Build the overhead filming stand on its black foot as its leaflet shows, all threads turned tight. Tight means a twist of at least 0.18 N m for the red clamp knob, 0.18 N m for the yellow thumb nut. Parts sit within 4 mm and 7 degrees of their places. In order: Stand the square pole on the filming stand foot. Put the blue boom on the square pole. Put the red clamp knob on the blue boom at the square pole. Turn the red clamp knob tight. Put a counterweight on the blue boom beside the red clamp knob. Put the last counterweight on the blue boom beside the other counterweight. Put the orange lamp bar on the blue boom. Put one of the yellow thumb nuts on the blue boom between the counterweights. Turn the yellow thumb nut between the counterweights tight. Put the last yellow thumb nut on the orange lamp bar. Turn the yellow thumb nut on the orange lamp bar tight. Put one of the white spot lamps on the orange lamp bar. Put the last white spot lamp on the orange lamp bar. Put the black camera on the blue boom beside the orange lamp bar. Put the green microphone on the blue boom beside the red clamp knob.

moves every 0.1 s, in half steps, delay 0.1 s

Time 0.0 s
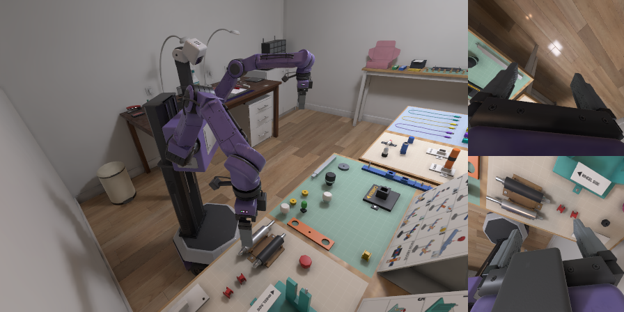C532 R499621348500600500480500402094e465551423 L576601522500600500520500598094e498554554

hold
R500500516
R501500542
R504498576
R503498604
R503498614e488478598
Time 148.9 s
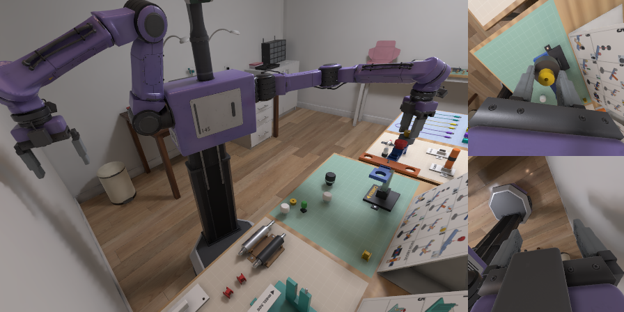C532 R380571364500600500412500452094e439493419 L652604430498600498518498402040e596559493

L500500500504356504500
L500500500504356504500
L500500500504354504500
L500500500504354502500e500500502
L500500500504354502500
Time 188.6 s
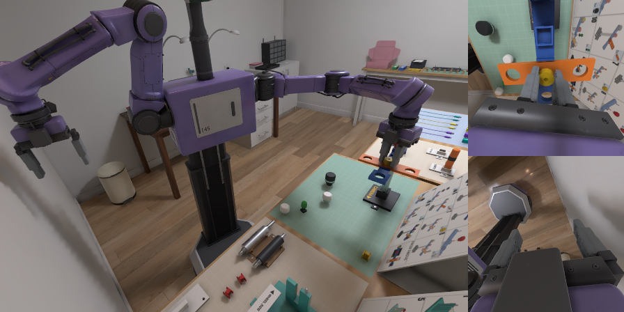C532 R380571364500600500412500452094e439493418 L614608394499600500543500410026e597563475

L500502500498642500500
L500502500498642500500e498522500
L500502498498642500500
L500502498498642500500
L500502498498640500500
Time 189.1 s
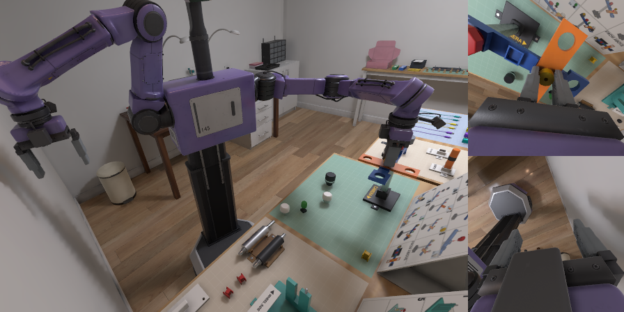C532 R380571364500600500412500452094e440492418 L614608394500600500449500414026e597566475

L500502500498640500500e498522498
L500502500498642500500
L500502500498642502500
L502502500498642502500e496524498
L500502500498618502500
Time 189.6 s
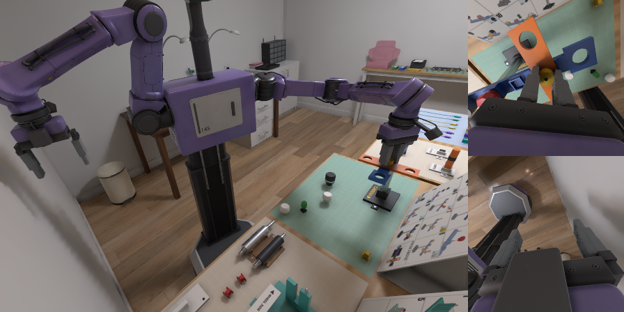C532 R380571364500600500412500452094e440493418 L614608394500600500400500494026e596570474

L500502500498578502500
L500502500500514500514
L500502500500446502500
L500500500500394502500e502488506
L500498500500364502500
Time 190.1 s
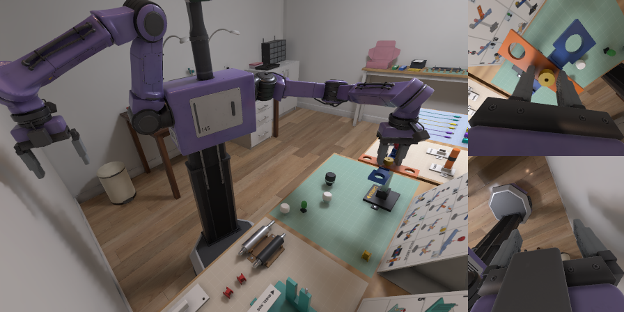C532 R380571364500600500412500452094e440492418 L614608394499600500402499518040e596571474

L498498500500354500500
L500500500502350500500e502482506
L500500500502350500500
L500500500500348502500
L500500500500348500500e502484504
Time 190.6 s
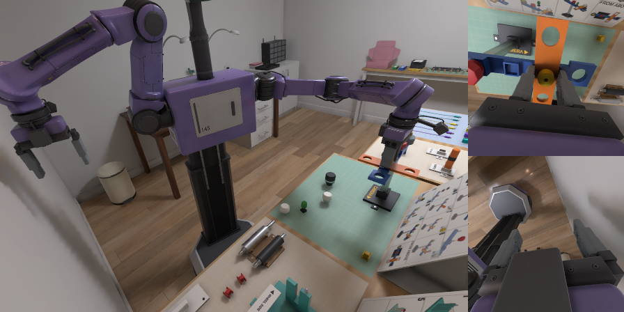C532 R380571364500600500412500452094e440492418 L614608394499600500432499427040e596568475

L500500500500348500500
L500500500502350502500
L500498500502350502500e500486502
L500500500502350502500
L500500500502348502500
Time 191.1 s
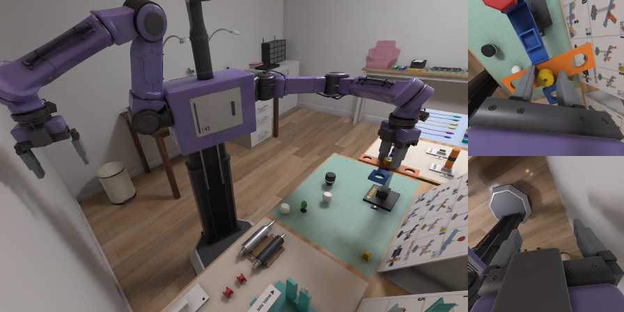C532 R380571364500600500412500452094e440492418 L614608394499600499529500404040e597564475

L500500500502374500500
L500498500500418500500
L500498500500460500500
hold
L500500500
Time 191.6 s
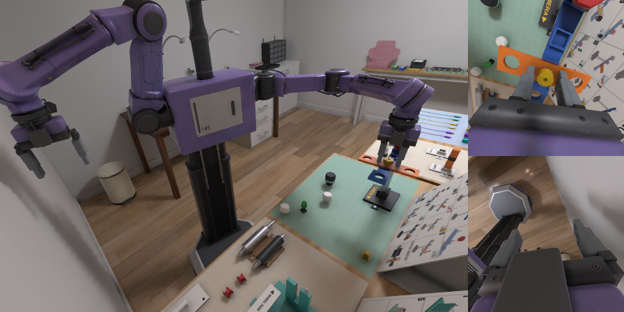C532 R380571364500600500412500452094e440492418 L614608394499600499582500443040e597561476

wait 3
L498498500
hold
L498496500
L498498502502500500500
L498498502502500500460
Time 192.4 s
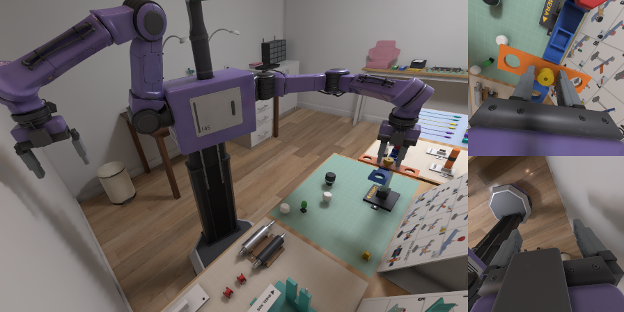C532 R380571364500600500412500452094e440492418 L613608394499600499582500443040e597561476

hold
L500500500
hold
L500500500500522500500
L500500500500560500500e498512500
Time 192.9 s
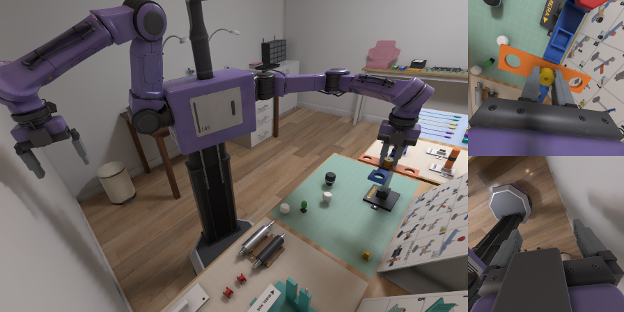C532 R380571364500600500412500452094e440492418 L613608394499600500582501443024e597561475

L500500500498596498500
L500500500498620500500
L500500500498628500500e500516496
L500500500498632500500
L500500498498632500500
